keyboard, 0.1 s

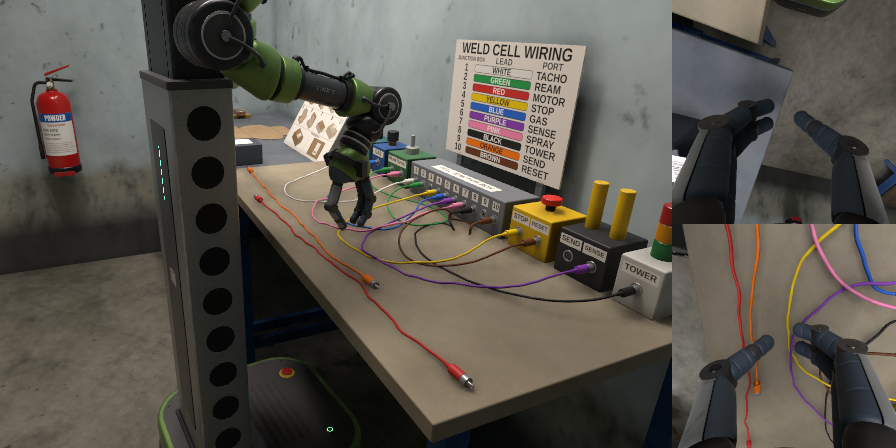R 37 369 961, 4 100 2, 78 -5 62, 21, tips 0 -20 145, 12 18 147, -12 19 147. L -443 374 1592, 1 100 -1, -79 0 -61, 22, tips 0 20 145, 12 -19 146, -12 -19 147. Base. Camera 436, 1 37 93, 100 -2 0

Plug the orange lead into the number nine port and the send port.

L> s1 x1 B 3 -21 -2.3
